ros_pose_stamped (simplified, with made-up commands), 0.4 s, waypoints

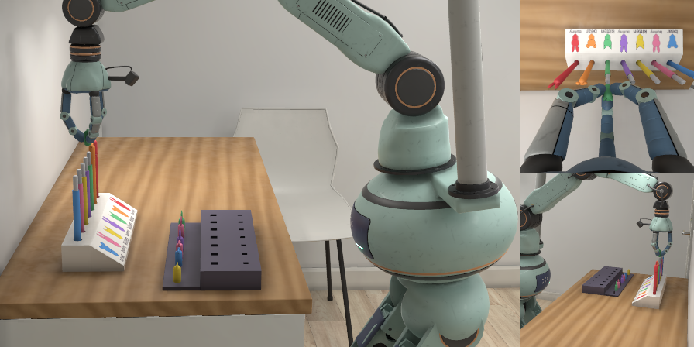R 614 -28 208, 1 0 -100, 51 86 0, 7, tips 0 -11 146, 11 6 146, -10 5 146. Base. Camera 414 1594 558, -9 -96 -26, -100 9 2
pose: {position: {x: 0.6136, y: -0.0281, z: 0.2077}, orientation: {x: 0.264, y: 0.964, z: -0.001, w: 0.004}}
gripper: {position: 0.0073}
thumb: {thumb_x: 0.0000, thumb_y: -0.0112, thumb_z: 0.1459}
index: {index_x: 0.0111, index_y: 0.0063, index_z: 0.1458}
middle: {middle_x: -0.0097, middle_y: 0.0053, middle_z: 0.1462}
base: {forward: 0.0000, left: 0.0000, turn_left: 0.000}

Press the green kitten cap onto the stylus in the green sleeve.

pose: {position: {x: 0.6127, y: -0.0285, z: 0.1994}, orientation: {x: 0.264, y: 0.964, z: -0.001, w: 0.004}}
gripper: {position: 0.0000}
thumb: {thumb_x: 0.0000, thumb_y: -0.0017, thumb_z: 0.1413}
index: {index_x: -0.0019, index_y: -0.0007, index_z: 0.1384}
middle: {middle_x: 0.0050, middle_y: -0.0011, middle_z: 0.1372}
